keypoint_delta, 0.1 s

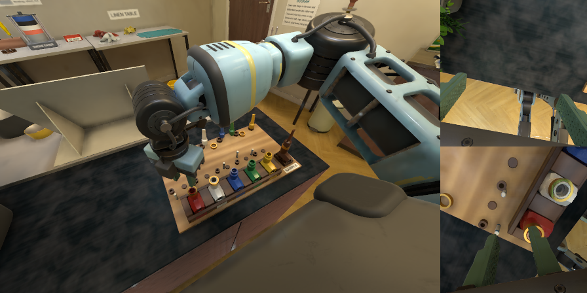R -94 339 193, 0 100 0, 93 0 -36, 36. L -375 201 39, 0 100 0, 88 0 48, 110. Base. Head -29 48. Camera 463, 0 74 67, 100 0 0

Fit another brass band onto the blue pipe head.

R470511529 L500500500 B500500500
